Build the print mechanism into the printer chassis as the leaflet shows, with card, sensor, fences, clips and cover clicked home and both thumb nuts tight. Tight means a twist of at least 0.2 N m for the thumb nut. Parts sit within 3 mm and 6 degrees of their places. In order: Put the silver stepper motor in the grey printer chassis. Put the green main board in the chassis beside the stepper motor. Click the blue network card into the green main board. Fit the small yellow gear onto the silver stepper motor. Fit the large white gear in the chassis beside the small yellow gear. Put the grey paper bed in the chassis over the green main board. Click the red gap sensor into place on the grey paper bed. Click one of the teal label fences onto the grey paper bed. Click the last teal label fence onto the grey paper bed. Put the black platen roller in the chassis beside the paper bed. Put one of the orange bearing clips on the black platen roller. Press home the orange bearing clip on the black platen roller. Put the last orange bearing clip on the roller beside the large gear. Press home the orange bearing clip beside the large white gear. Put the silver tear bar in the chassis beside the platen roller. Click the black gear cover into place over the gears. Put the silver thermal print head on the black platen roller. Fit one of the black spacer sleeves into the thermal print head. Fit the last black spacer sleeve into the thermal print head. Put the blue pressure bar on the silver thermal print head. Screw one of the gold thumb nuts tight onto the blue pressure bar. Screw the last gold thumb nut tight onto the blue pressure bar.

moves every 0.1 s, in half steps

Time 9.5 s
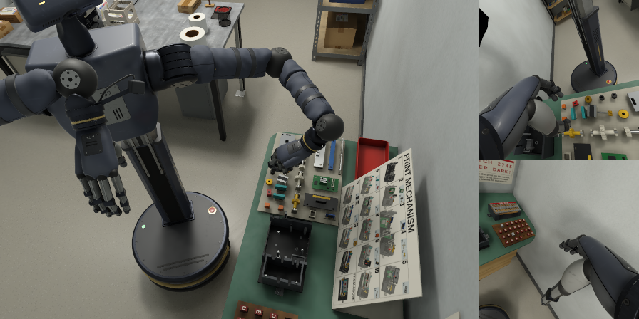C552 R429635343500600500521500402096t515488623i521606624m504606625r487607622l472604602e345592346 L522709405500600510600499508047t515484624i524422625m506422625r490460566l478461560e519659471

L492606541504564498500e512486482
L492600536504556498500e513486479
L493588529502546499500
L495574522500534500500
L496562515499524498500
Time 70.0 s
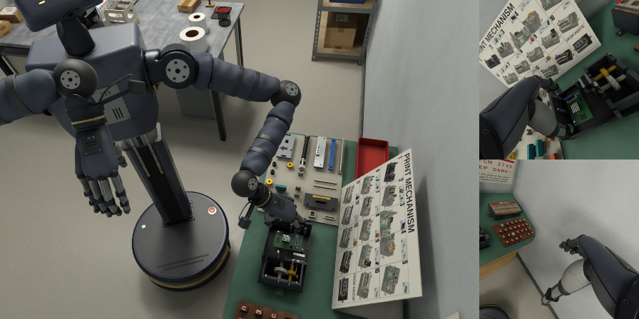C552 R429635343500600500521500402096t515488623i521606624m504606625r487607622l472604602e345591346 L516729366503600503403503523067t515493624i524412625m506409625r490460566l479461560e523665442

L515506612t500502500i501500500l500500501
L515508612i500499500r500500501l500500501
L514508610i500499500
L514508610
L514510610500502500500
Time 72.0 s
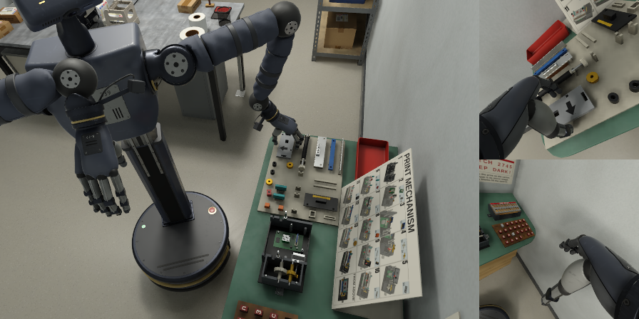C552 R429635344500600500521500402096t515488623i521606624m504606625r487607622l472604602e345591346 L528746459502600499404502526068t515494624i524412625m506411625r490459566l479461560e523623471

Le502508499
hold
hold
L498500501
hold
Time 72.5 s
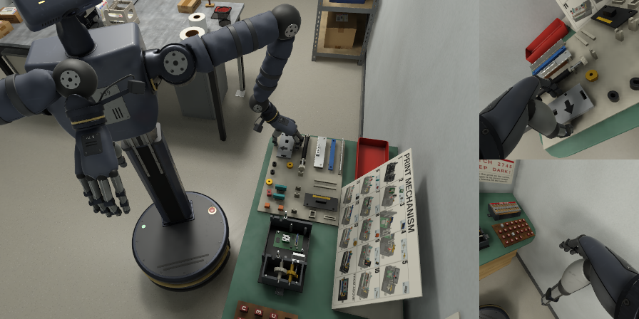C552 R429635343500600500521500402096t515488623i521606624m504606625r487607622l472604602e345591346 L528747459502600499404502526068t515494624i524412625m506411625r490459566l479461560e523624470

Lt500495500i500505500m500505500
L498498501
L499498503i500505500m500505500
Lt500496500i500505500m500505500
Lt500496500i500505500m500505500
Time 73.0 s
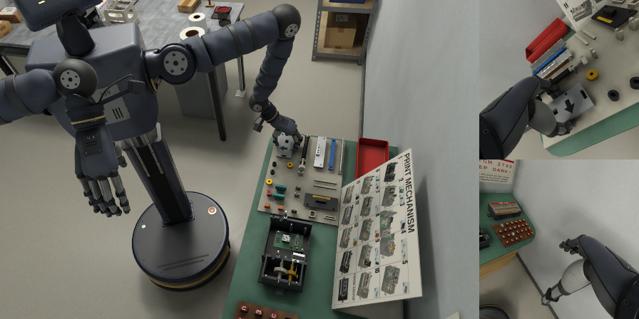C552 R429635343500600500521500402096t515488623i521606624m504606625r487607622l472604602e345591346 L528747460502600499404502526055t516489624i524419625m506418626r490459566l479461560e523624470

Lt500496500i500505500m500505500
Lt499501500i500500499m500505500
Lt500492499i500504499m500504499r500500499l500500499
L498496501t501480497i499508499m500508498r500500497l501500497
L498490501t502469494i499514499m500512497
L499480494m500513496r500500497
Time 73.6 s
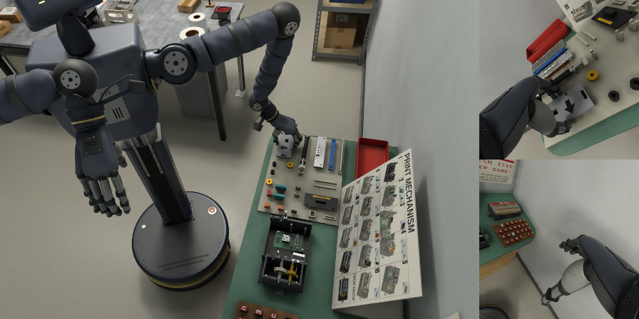C552 R429635343500600500521500402096t515488623i521606624m504606625r487607622l472604602e345591346 L528746460502600499404502526051t515487624i524421625m506421625r490460564l479461558e523623471

L499468483t502470494i499516498m500515496r500500497l501500497
L499458468
L498454446r500500497
L498452426r500500497l500500498
L496450412
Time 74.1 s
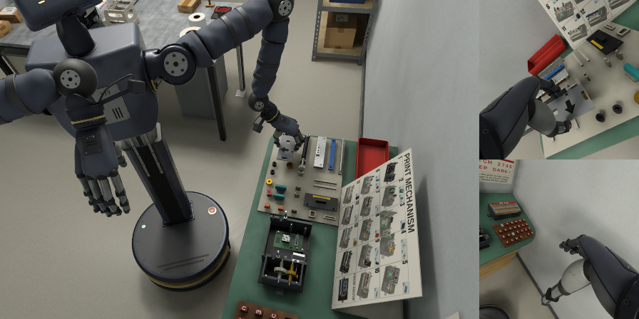C552 R429635343500600500521500402096t515488623i521606624m504606625r487607622l472604602e345591346 L528734446502600499404502526050t515487624i524422625m507421625r491460559l479461554e518613476

L495452401r500499497l500499498
L495456397
L498460398
L497462396t503469493r499499499l500499499
L496466394
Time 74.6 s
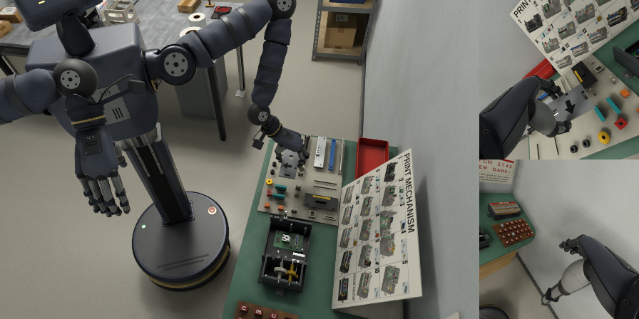C552 R429635343500600500521500402096t515488623i521606624m504606625r487607622l472604602e345591346 L527722418502600500404502526050t515487624i524422625m507421625r490459557l479460552e520613474

L496470394
L496472392r500499499l500499499
L496476392
L497482390499500498500
L497488390
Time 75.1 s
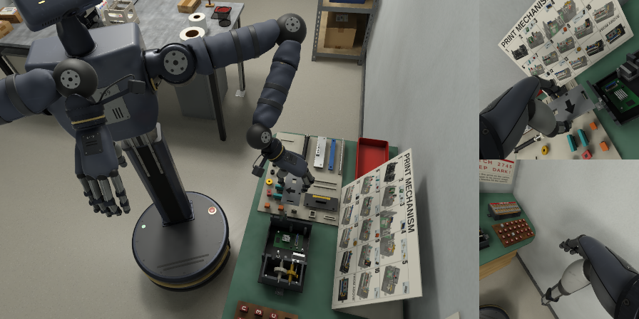C552 R429635343500600500521500402096t515488623i521606624m504606625r487607622l472604602e345591346 L526716388502600499404503526050t515486624i524422626m507421625r490458556l478458551e526627462

L497496390
L497506390
L496518394
L497536405
L497554425
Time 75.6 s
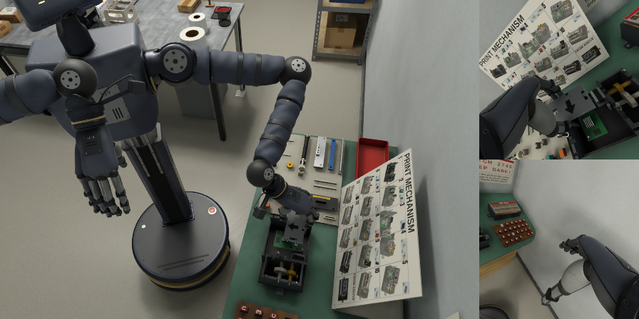C552 R429635343500600500521500402096t515488623i521606624m504606625r487607622l472604602e345591346 L525722360502600500404502526050t515486624i524422626m507421625r490458556l478458551e528647440

L498562451e490544448
L500560476t504470493e492528467
L500546491
L500532500
L499516503
